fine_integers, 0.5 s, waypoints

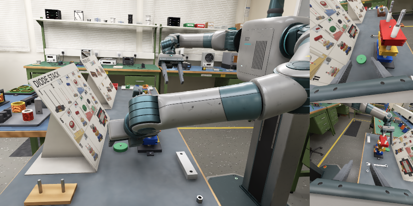R 476 -103 187, 7 76 -64, 100 -9 0, 68. L 759 233 54, 10 -77 -63, -99 -13 0, 76. Camera 820 830 365, -25 -93 -29, -97 24 5
47590,-10269,18678,-17849,-16357,-8325,6767,75878,23287,5363,18178,-15965,8650,7554

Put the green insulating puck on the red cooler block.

47587,-10272,18677,-17845,-16363,-8329,6767,76546,19255,1852,18129,-15878,8649,6954
